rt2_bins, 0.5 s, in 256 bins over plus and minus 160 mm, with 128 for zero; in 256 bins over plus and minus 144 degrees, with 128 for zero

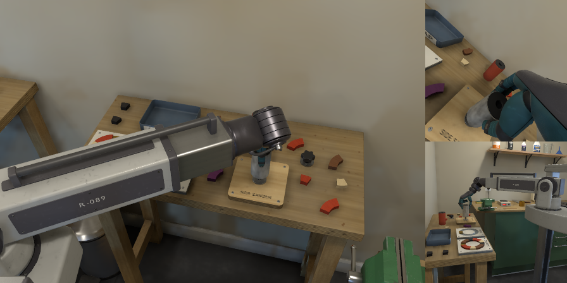R 381 -536 123, 0 0 -100, 98 -19 0, 40, tips 15 16 122, 26 71 123, 8 71 123, -8 29 71, -16 30 62. Base. Camera -318 -426 883, 70 2 -71, 0 -100 -2

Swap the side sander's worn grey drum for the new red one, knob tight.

0 132 133 204 128 128 128 185 127 121 133 128 134 130 128 132 130 128 127 124 128 128 126 128 128 128
